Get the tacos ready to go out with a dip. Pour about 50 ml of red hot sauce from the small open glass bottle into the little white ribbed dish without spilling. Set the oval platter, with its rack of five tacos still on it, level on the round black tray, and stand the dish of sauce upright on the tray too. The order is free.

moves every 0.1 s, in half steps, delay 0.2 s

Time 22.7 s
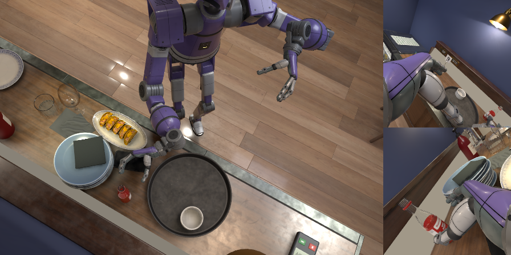C566 R471810329466522409406500535074t515503624i521591625m504593625r488593622e485818429 L592738398425546453448503585096t515512623i521394624m504394625r487393622e663765476

R483518454t500504500i500498500m500499500r500497500
R484516459t500500501m500498500
R488512468m500498500r500498500
R492508477t500499500
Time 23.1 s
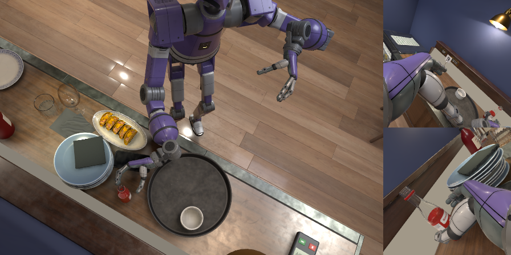C566 R467814319466522409406500535069t515506624i521589625m504590625r488591622e487814422 L592738398425546453448503585096t515512623i521394624m504394625r487393622e663765476

hold
R499502498
hold
R500500500t500502500i500497500m500497500r500498500
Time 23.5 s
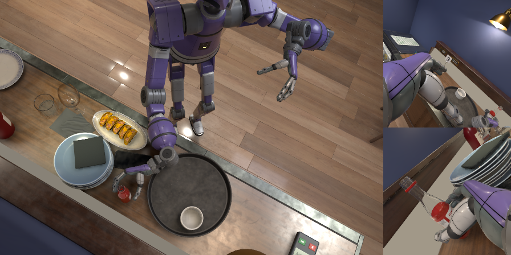C566 R465815314466522409406500535068t515505624i521589625m504589625r488589622e488812420 L592738398425546453448503585096t515512623i521394624m504394625r487393622e663765476

Rt500508500i500491500m500492500r500492500
Rt500512500i500488500m500488500r500489500
Rt500511500i500488500m500488500r500489500
Rt500510500i500488500m500488500r500488500
Rt500510500i500501500m500501500r500488500
